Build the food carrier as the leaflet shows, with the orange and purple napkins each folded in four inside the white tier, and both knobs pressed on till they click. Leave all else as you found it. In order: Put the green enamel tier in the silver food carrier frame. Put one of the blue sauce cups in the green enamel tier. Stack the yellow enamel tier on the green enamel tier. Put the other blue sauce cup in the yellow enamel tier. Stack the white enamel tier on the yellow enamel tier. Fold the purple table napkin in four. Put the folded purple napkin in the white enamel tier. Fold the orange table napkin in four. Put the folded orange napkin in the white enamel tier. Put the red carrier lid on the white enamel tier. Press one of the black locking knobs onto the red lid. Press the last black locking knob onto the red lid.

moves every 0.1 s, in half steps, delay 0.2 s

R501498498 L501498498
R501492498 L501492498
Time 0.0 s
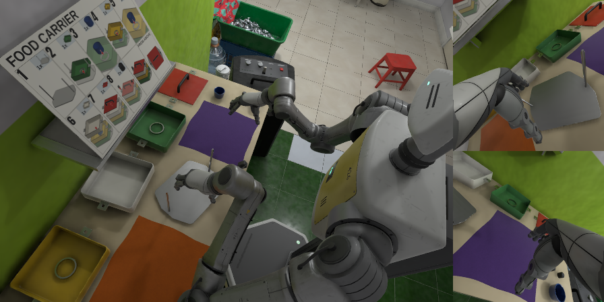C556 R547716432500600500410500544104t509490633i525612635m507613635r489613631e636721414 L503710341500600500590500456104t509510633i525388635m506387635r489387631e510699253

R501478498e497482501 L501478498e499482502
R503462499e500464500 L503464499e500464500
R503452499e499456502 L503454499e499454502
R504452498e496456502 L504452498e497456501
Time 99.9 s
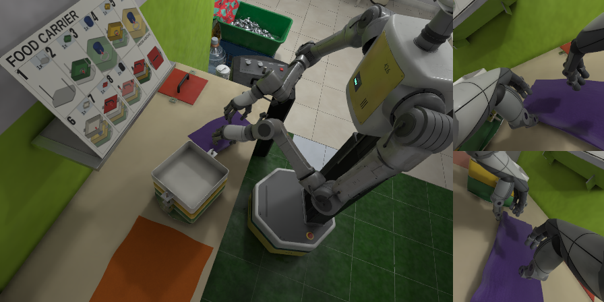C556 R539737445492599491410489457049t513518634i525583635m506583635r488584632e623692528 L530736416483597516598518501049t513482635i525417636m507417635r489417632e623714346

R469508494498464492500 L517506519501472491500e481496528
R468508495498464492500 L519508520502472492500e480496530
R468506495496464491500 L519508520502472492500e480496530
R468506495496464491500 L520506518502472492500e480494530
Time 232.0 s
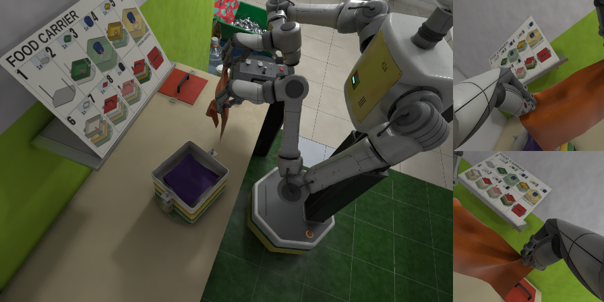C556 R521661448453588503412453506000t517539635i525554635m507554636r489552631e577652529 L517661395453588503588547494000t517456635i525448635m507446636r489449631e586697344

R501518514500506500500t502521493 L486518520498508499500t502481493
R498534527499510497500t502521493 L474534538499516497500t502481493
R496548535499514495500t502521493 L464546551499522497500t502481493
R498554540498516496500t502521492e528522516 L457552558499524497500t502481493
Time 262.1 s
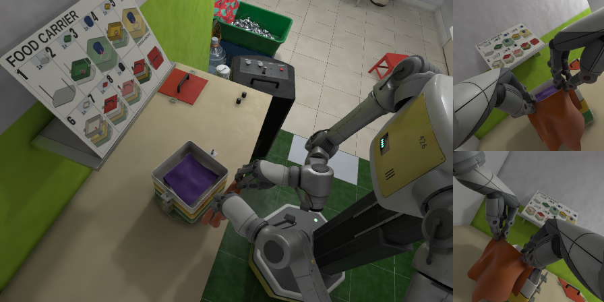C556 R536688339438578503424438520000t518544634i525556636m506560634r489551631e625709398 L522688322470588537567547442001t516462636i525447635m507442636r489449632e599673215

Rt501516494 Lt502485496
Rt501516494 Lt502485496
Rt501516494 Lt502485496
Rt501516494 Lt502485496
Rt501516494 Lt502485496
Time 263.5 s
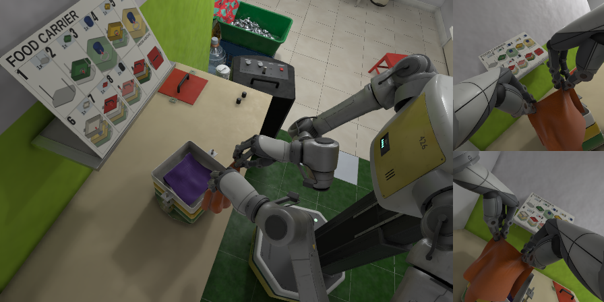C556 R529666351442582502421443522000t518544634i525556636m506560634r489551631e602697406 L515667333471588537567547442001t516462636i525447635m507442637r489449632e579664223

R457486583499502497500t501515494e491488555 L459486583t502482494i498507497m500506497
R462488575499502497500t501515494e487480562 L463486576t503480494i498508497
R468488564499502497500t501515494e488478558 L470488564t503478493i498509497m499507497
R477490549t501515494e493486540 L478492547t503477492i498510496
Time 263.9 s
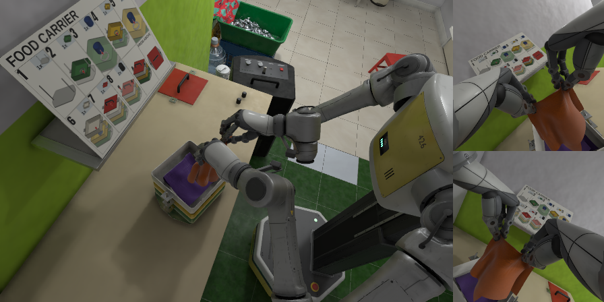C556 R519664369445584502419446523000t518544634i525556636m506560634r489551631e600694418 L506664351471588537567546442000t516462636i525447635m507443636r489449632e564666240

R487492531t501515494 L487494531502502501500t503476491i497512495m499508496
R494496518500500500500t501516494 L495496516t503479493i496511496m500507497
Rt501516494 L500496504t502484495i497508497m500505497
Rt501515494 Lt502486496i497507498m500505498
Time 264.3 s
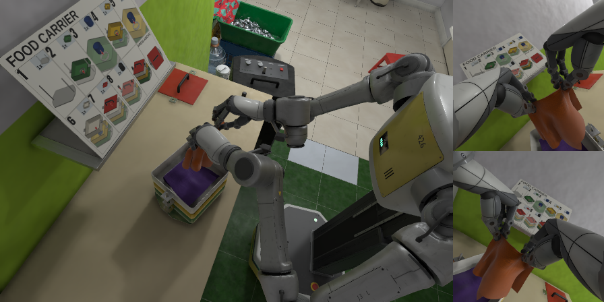C556 R515663377446584502418447524000t518544634i525556636m506560634r489551631e599692424 L502663358471588538566547441000t517461636i526446636m506443636r489449632e560665248

Rt501515494 L503498502t502485496
Rt501515494 Lt502486496
R503498502t501516494 Lt502486496 B500498501
Rt501516494 Lt502486496i498508497 B501491502
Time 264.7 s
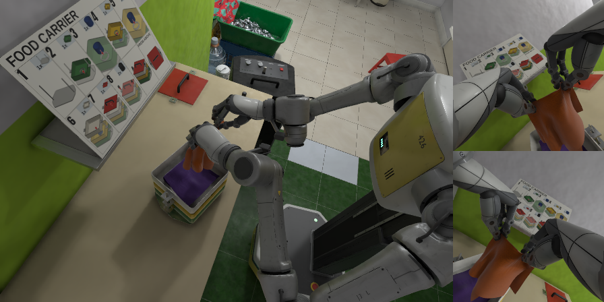C556 R515663376446584502419447524000t518544634i525556636m506560634r489551631e599692424 L502663359471588538566547441000t517461636i526445636m507443637r489449632e560666248

Rt501515494 Lt502486496 B503480505
Rt501515494 Lt502486496 B506468508
Rt501515494 Lt502486496 B508457511
Rt501516494 Lt502486496 B509449513
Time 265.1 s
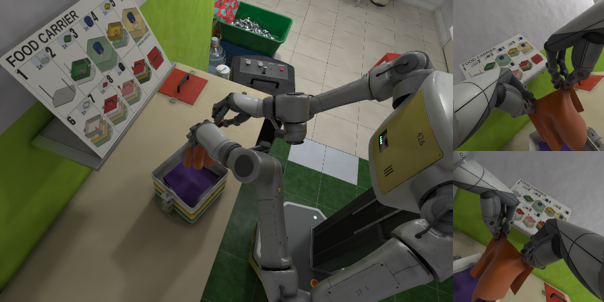C556 R515662381446584501418447522000t518544634i525556636m506560634r489551631e599692432 L502663363471588538567547443000t517460636i526445636m507443637r489449632e561666255

Rt501516494 Lt502486496 B509443515
Rt501516494 Lt502486496 B510439516
Rt501515494 Lt502486496 B510437516
Rt501515494 Lt502486496 B510439515
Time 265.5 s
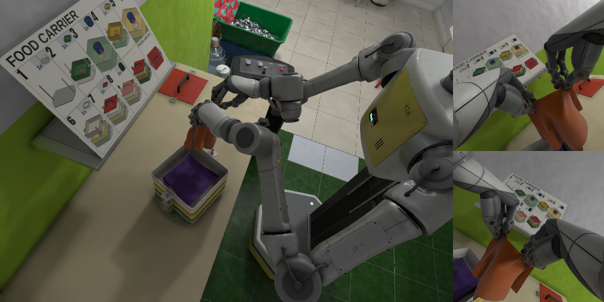C556 R514663401446584499417447519000t518544634i525556636m506560634r489551631e595692454 L502663382469588536569547445000t517460636i526445636m507443637r489449632e566666275

Rt501516494 Lt502486496 B510442515
Rt501516494 Lt502486496 B509447513
Rt501516494 Lt502486496 B508455511
Rt501515494 Lt502486496 B506465509
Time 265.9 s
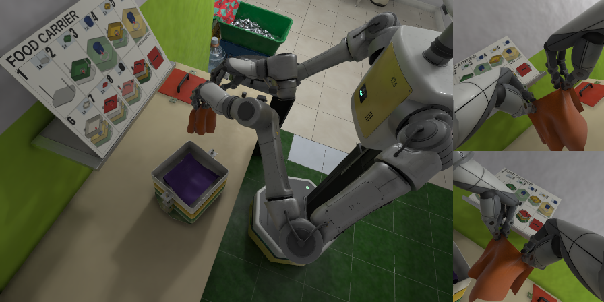C556 R512663421446584496416447515000t518544634i525556636m506560634r489551631e591692477 L501663401467588535572547449000t517460636i526445636m507443637r489449632e570666297

Rt501515494 Lt502486496 B504476506
Rt501516494 Lt502486496 B502488503
Rt501516494 Lt502486496
Rt501516494 Lt502486496
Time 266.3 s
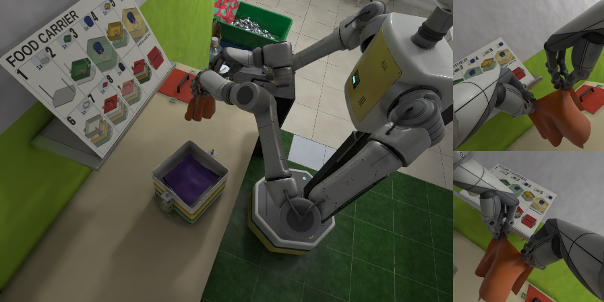C556 R511663430446584495416447514000t518544634i525556636m506560634r489551631e588692486 L500663410467588534573547450000t517460636i526445636m507443637r489449632e571666306

Rt501515494 Lt502486496
Rt501515494 Lt502486496
Rt501516494 Lt502486496
Rt501516494 Lt502486496
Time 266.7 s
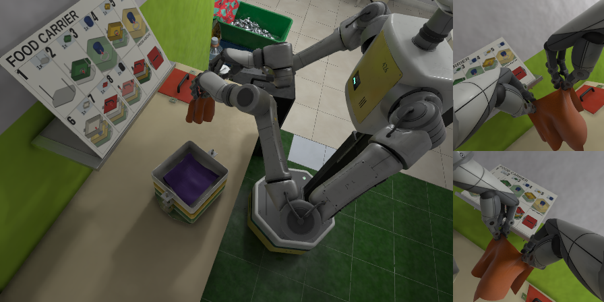C556 R511663428446584495416447513000t518544634i525556636m506560634r489551631e588692486 L500663408467588534573547450000t517460636i526445636m507443637r489449632e571666306

Rt501516494 Lt502486496
Rt501515494 Lt502486496
Rt501515494 Lt502486496
Rt501516494 Lt502486496
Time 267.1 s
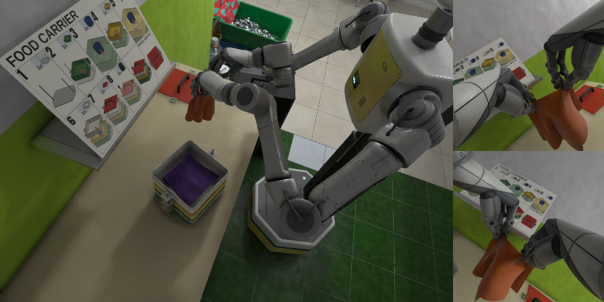C556 R511663428446584495416447514000t518544634i525556636m506560634r489551631e588692486 L500663409467588534573547450000t517460636i526445636m507443637r489449632e571666306

Rt501516494 Lt502487496i498507498m500504498r500499500
Rt501516494 Lt501494497i499500499m500499498r500493500
Rt501515494 Lt500503498i500490500m500492498r500488500
Rt501515494 Lt499506498i500486501m500489499r500485500
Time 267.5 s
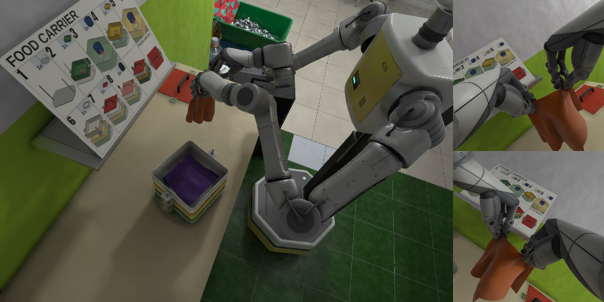C556 R511663428446584495416447514000t518544634i525556636m506560634r489551631e588692486 L500663409467588534573547450001t516461636i525446636m507442636r489447632e571666306

Rt501516494 Lt499508499i500483500m500490500r500488500
Rt501516494 Lt499506500i499492499
Rt501516494 Lt500502500m500499500
Rt501515494
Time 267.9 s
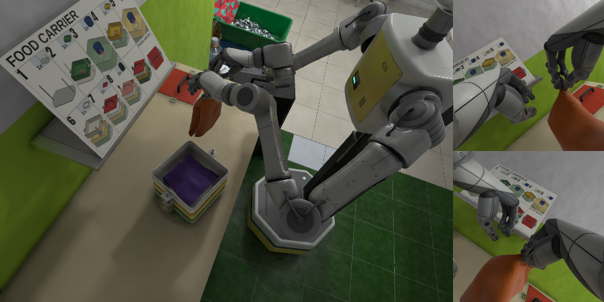C556 R511663428446584495416447514000t518544634i525556636m506560634r489551631e588692486 L500663409467588534573547450021t516467634i525430636m507431635r489432631e571666306

Rt501515494 L503498495t500502500i500498500m500498500r500497500
Rt501516494 L501498478497498501500t499506500i500494500m500494500r500493500
Rt501516494 L501496462496498502500t498509500i500491500m500490500r500491500
Rt501516494 L502496453495498504500r500493500
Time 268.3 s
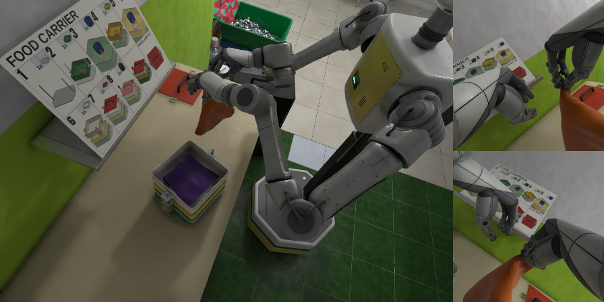C556 R511663428446584495416447514000t518544634i525556636m506559634r489551631e588692486 L500663407466588534573547450025t515470634i525429635m507429635r489428631e572665305

Rt501515494 L503496451495496504500
Rt501515494 L503498451496496502500
Rt501516494 L500496452496498502500
Rt501516494 L501496454496498502500
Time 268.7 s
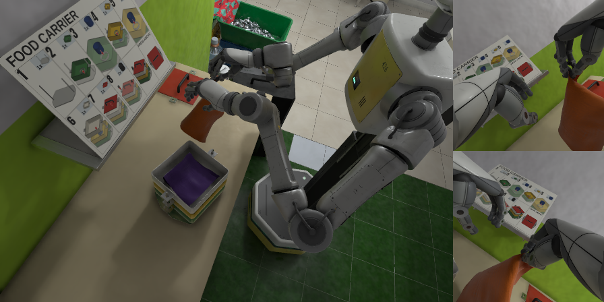C556 R511663428446584495416447514000t518544634i525556636m506559634r489551631e588692486 L499662394463588530573547450039t514477634i525422635m507421635r489421632e577663296

Rt501516494 L501498462495498501500
Rt501515494 L503498471496498502500
Rt501515494 L503496483
Rt501516494 L501498494
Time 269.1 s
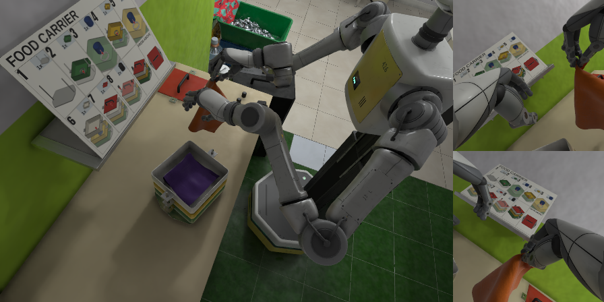C556 R511663428446584495416447514000t518544634i525556636m506560634r489551631e588692486 L499662386461588527573547450039t514477634i525422635m507421635r489421632e582660290

Rt501516494
Rt501516494
Rt501515494
Rt501515494
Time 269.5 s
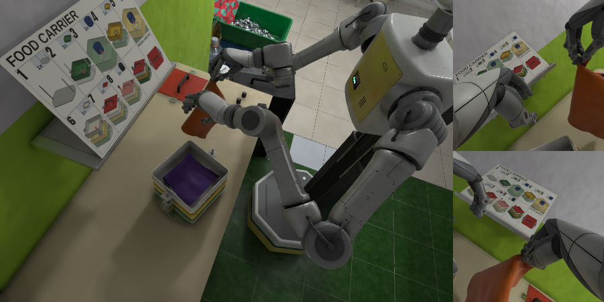C556 R511663428446584495416447514000t518544634i525556636m506560634r489551631e588692486 L499662385461588527573547450039t514477634i525422635m507421635r489421632e582660289

Rt501516494
Rt501516494 L505496503
Rt501515494
Rt501515494 L503496502
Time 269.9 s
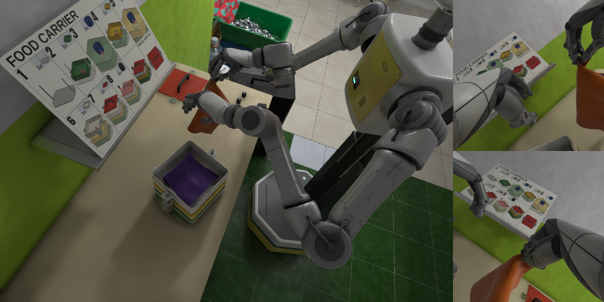C556 R511663428446584495416447514000t518544634i525556636m506560634r489551631e588692486 L499662385461588527573547450039t514477634i525422635m507421635r489421632e582659289

Rt501516494
Rt501516494
Rt501515494
Rt501515494
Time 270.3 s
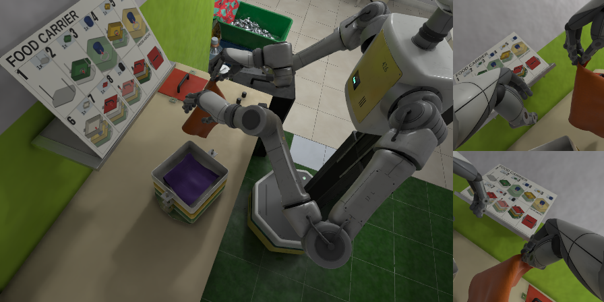C556 R511663428446584495416447514000t518544634i525556636m506560634r489551631e588692486 L499662385461588527573547450039t514477634i525422635m507421635r489421632e582659289

Rt501516494
Rt501516494
Rt501515494
Rt501515494
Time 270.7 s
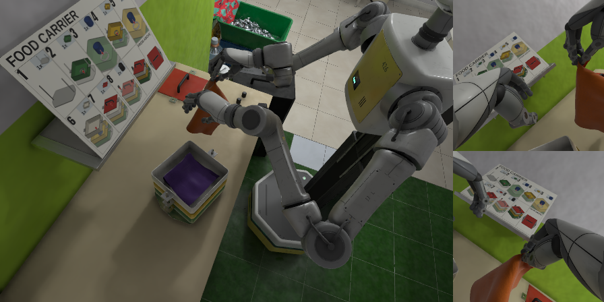C556 R511663428446584495416447514000t518544634i525556636m506560634r489551631e588692486 L499662385461588527573547450039t514477634i525422635m507421635r489421632e582659289

Rt501516494
Rt501516494
Rt501515494
Rt501515494
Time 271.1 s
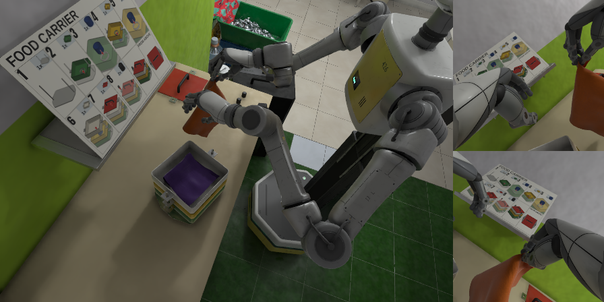C556 R511663428446584495416447514000t518544634i525556636m506560634r489551631e588692486 L499662385461588527573547450039t514477634i525422635m507421635r489421632e582659289

Rt501516494
Rt501516494
Rt501515494
Rt501515494
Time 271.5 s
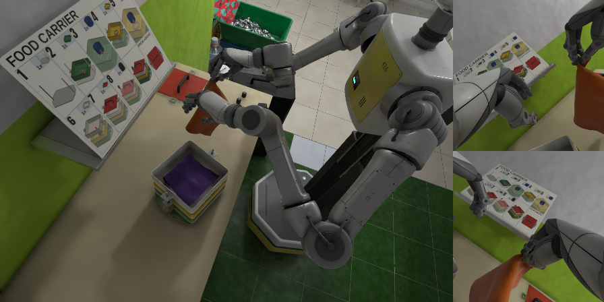C556 R511663428446584495416447514000t518544634i525556636m506560634r489551631e588692486 L499662385461588527573547450039t514477634i525422635m507421635r489421632e582659289

Rt501516494
Rt501516494
Rt501515494
Rt501515494
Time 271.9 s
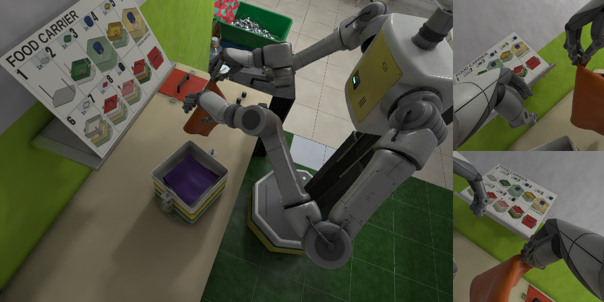C556 R511663428446584495416447514000t518544634i525556636m506560634r489551631e588692486 L499662385461588527573547450039t514477634i525422635m507421635r489421632e582659289

Rt501516494
Rt501516494
Rt501515494
Rt501515494
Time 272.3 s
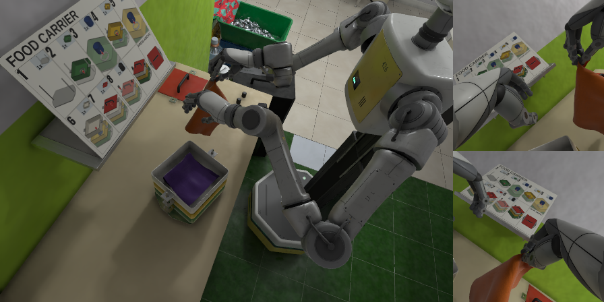C556 R511663428446584495416447514000t518544634i525556636m506560634r489551631e588692486 L499662385461588527573547450039t514477634i525422635m507421635r489421632e582659289

Rt501516494
Rt501516494
Rt501515494
Rt501515494
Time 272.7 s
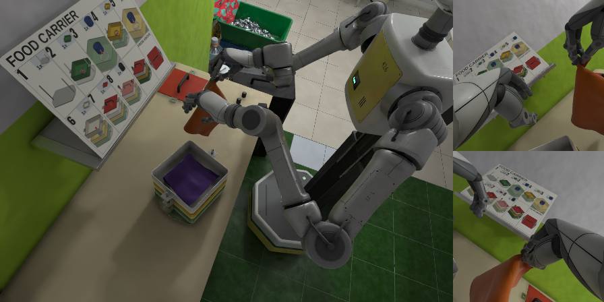C556 R511663428446584495416447514000t518544634i525556636m506560634r489551631e588692486 L499662385461588527573547450039t514477634i525422635m507421635r489421632e582659289

R497504498501502498500t501516494 L500500500t500503500i500497500m500498500r500497500
R483518490505506496500t501516494 L493502492498502499500
R469532482507510495500t501515494e473478494 L486504485500504500500
R464540479508514493500t501515494e466472494 L483504481500504500500
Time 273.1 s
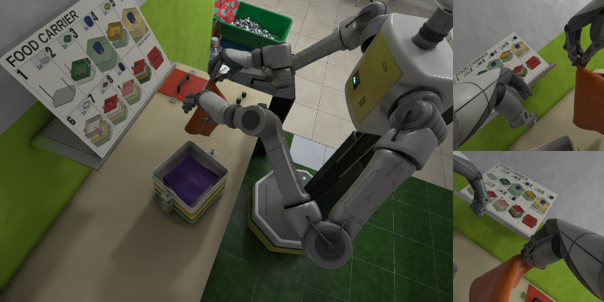C556 R509665427447585497416448514000t518544634i525556636m506560634r489551631e587692485 L498662384462588527573547449043t514479634i525419635m507420635r489419632e582659288

R468544484507516492500t501515494e477482480 L483508486500504500500t500502500i500498500m500498500r500498500
R481548493507516492500t501515494 L487512495498506499500
R499550509505516491500t501515494 L494516506498506499500
R522544526502514492500t501515494 L502516520498506499500t500501500
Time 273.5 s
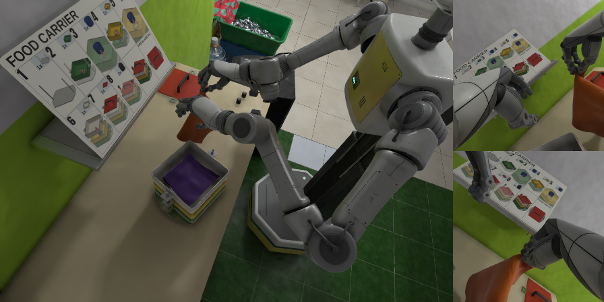C556 R502677424454588510415453522000t518544634i525556636m506560634r489551631e583688481 L494665381464589528571546446047t513481634i525417635m507417635r489417632e583656287

R538534538501512494500t501515494 L508518530497504498500
R544528544500510496500t501515494 L510516535498504496500
R546526545499508497500t501515494e532522528 L510516535498504496500
R548526541499508497500t501515494e532520528 L511516534497504498500
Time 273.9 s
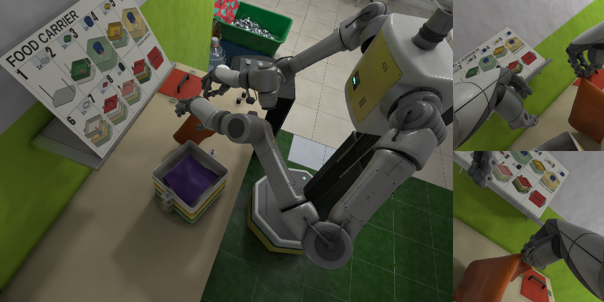C556 R508684431458590514415456529000t518544634i525556636m506560634r489551631e589694483 L495669386466590528570544443048t513481634i525417635m507417635r489416632e581658290

R546526540499510495500t501515494e534520524 L512520535497504498500
R544528539499508495500t501515494 L511520534498504496500
R544530539500508496500t501515494 L510522535496504495500
R544532539499508497500t501515494 L510526538496504495500
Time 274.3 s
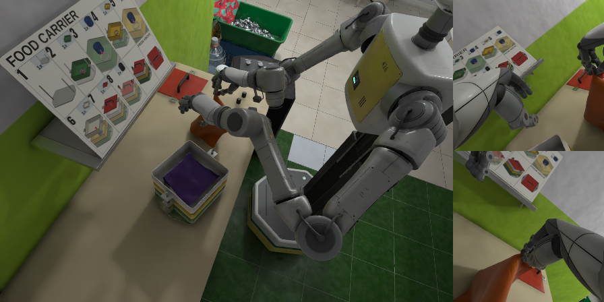C556 R518690440462591515416459534000t518544634i525556636m506560634r489551631e598698489 L497674393469591527569541440048t513481634i525417635m507417635r489416632e578661294

R541532537498508496500t501515494 L509530540496504495500
R539534536499508495500t501515494 L508532539494504494500
R538536534499508495500t501515494 L508532539494504494500
R538536534499508495500t501515494e539512525 L509534537492504493500
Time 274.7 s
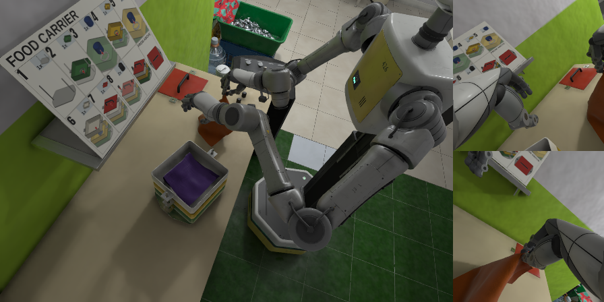C556 R527698448465592516417461540000t518544634i525556636m506560634r489551631e608703494 L498681402474593524568536437048t513481634i525417635m507417635r489416632e574664301

R538536534498508496500t501515494e538510526 L509534537492506493500
R537536533498508496500t501515494 L509532537494506494500
R536536530499506495500t501515494 L510534535494504494500
R536534530497506494500t501515494 L511534534492502493500
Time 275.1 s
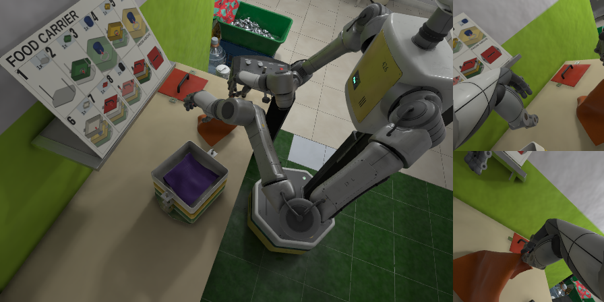C556 R535706455469594517418465545000t518545634i525556636m506560634r489551631e618706500 L500689410480596520568529432048t513481634i525417635m507417635r489416632e571666307

R534532529497508494500t501515494 L512536532492504493500
R534532529497508494500t501515494 L510534531494504494500
R531530527497506494500t501515494 L510534527494504494500e487502527
R525524521498506496500t501515494i497485494 L509526521494502494500
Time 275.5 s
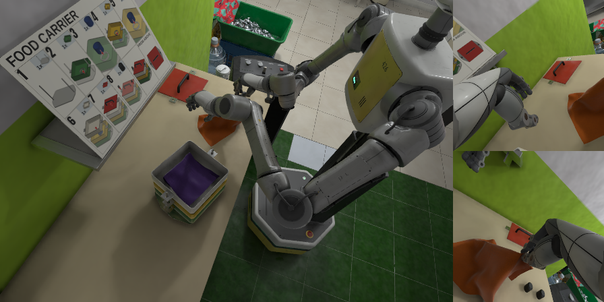C556 R544715462475596516419471551000t518545634i525556636m506560634r489551631e628708503 L502698417486598515567521429048t513481634i525417635m507417635r489416632e568668314

R518516513499504497500t501515494 L507516516
R510508506t501515494 L505506507498500499500
Rt501515494
Rt501515495i495487495
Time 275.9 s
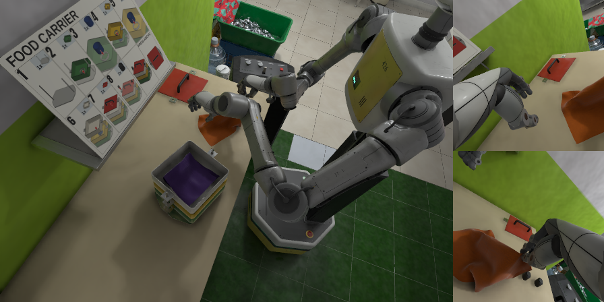C556 R547718465477596515420472553000t518545633i527555636m506559634r489551631e633709505 L503702420488598513567517428048t513481634i525417635m507417635r489416632e566669318

Rt501515495
Rt501515495
Rt501515494
R501498498t501515494 L501498498
Rt501515494
R503498499t501515494
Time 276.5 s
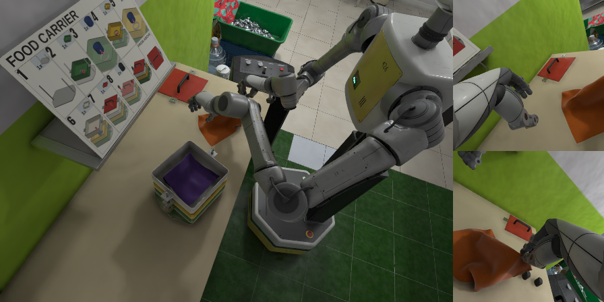C556 R547718465477596515420472553000t518545634i526555636m506559634r489551631e633709505 L503702420488598512567517428048t513481634i525417635m507417635r489416632e566669317

Rt501515494
Rt501515494
R500498500t501515494 L503500499t500499500i500501500m500501500r500501500
R486504504500498500500t501515494e486494508 L507514500499500497500i501500500m499500500r500503500
R468512507498496499500t501515494e479490513 L514532499498498496500t500495500i500502500m500501500
R456518512498496499500t501515494e477490512 L519544499496496495500t500500501i500501500r500501500
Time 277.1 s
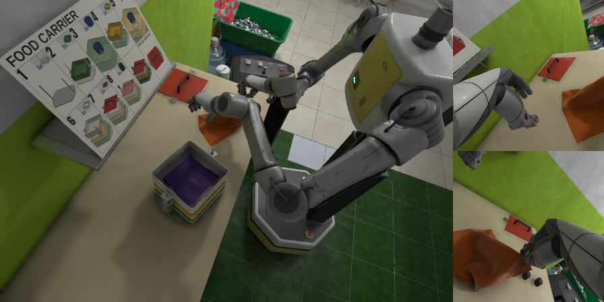C556 R546718465477596515420473553000t518545634i526555636m506559634r489551631e632708506 L503702420488599512567517428047t513481634i525417635m507418635r489417632e567669317

R455520514498496499500t501515494e478490510 L520546498494494494500t500499500r500501500
R455520514498496499500t501515494e476490509 L520546498494494494500t500493499i500504500m500503500
R456520512498494499500t501515494 L519544499495496497500t500499500i500502500m500502500
R456522512497494498500t501515494 L519542499495496497500t500495500i500502500
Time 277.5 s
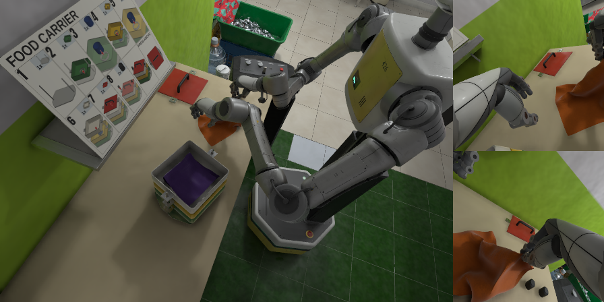C556 R535723468478597513417474550000t518545634i526555636m506559634r489551631e627706508 L507713419493599508570511430043t514478634i525419635m507419635r489419632e570674319

R457522510498494496500t501515494 L519538499496496495500t499503500i500499500
R460522509t501515494 L518534501498496496500
R460522509498496499500t501515494 L516532500497496498500
R460524509497494498500t501515494e474488508 L516530500497498498500
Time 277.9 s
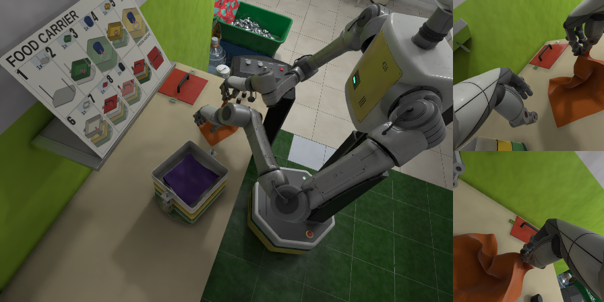C556 R527728470480597512415477547000t518545634i526555636m506559634r489551631e622704509 L511722419495600505572507431039t514476634i525421635m507420635r489420632e573679321

R463526509498494496500t501515494e474486508 L516528500498498496500
R465524510498494496500t501515494 L515526502498498496500
R465524508498496496500t501515494 L515524502497498498500
R471520506498496499500t501515494 L513520501498498499500
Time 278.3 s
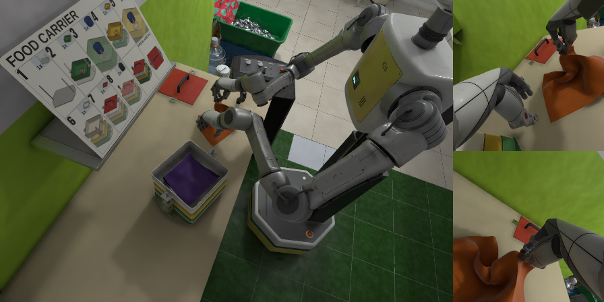C556 R517734472483598509413480544000t518545634i526555636m506559634r489551631e617702510 L514728419497600503574504433042t514478634i525420635m507420635r489420632e575682322

R479514504498496499500t501515494 L509514501498498499500
R491506504t501510496i497491497m500501500r500503500 L506508501
Rt499499499i499505501m500505501r500510501
Rt498489500i500512500m500509501r500511500
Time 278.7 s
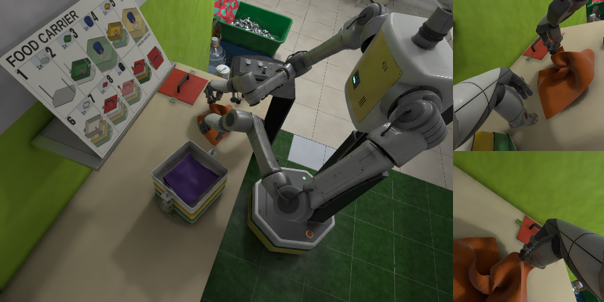C556 R511739473485599508411483542000t518545634i526555636m506559634r489551631e615701510 L516733419498600501575502434042t514478634i525420635m507420635r489420632e576684323

Rt498488500i498511499m500508501r500514500
R501498498t498489501i499513499r500510500
Rt499495500i499506499
Rt500499500
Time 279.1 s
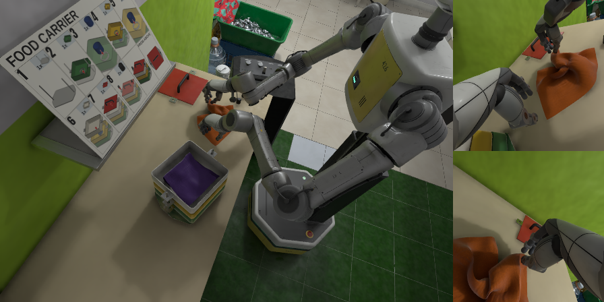C556 R511739473484598507411483542015t516535634i525564636m506568635r489565631e615701510 L516733419499600501575502434042t514478634i525420635m507420635r489420632e576684323

R503496499m500501500 L503498499
R511484497498500499500t499496500i500504500m500504500r500504500
R518468497498498496500t499493500i500507500m500507500r500507500
R527460497498498492500r500507500
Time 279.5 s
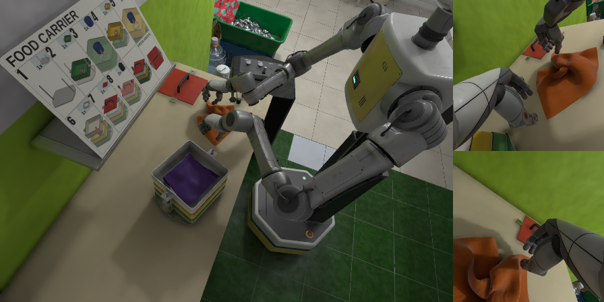C556 R512738473485599507411483542021t516532634i524569635m506569635r489569632e615701510 L516733419499600501575502434042t514478634i525420635m507420635r489420632e576684323

R535458495498498492500t500499500i500501500m500501500r500501500e498494515
R542466494498496492500t500498500i500502500m500502500r500502500
R548476493496494491500t499496500i500505500m500505500r500504500
R552488490496494491500
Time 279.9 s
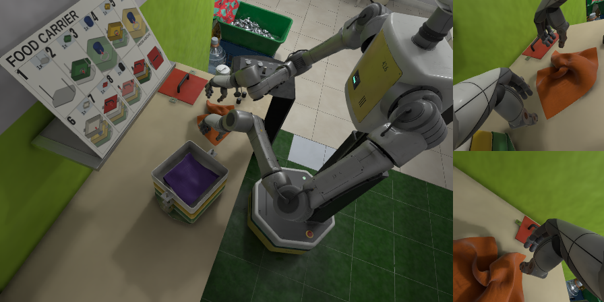C556 R518730472489599505410488541032t515527634i524575635m506575635r489575632e616700513 L516733419499600501575502434042t514478634i525420635m507420635r489420632e576684323

R554498490498494492500
R553506491498494492500
R551510492498494492500
R542510492497494494500e521500512
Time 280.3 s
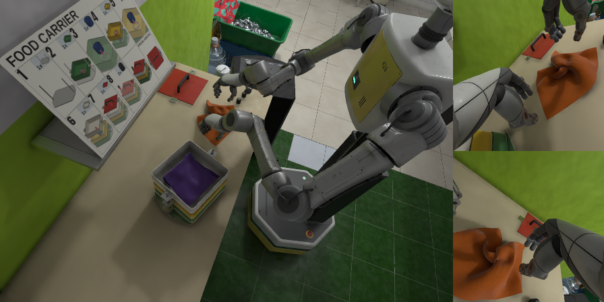C556 R529728470495600502407495537041t514523634i525580635m506580635r489580632e623702515 L516733419499600501575502434042t514478634i525420635m507420635r489420632e576684323

R529506494498496496500
R517502498499498497500
hold
hold
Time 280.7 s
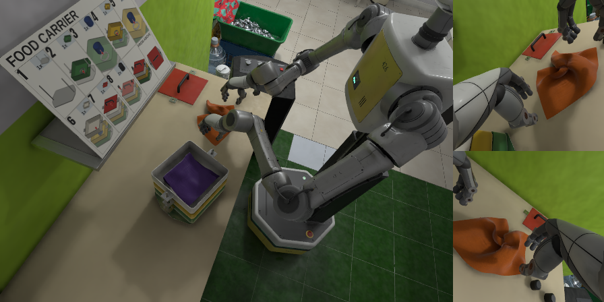C556 R537731469499600500406499533042t514522634i525580635m506580635r489580632e627702517 L516733419498600501575502434042t514478634i525420635m507420635r489420632e576684323

R502500504500494500500 L510500503500496500500
R505502507500488500500 L518502508500492500500
R506502510500486500500 L523504508500490500500
R506502510500486500500 L523504508500490500500
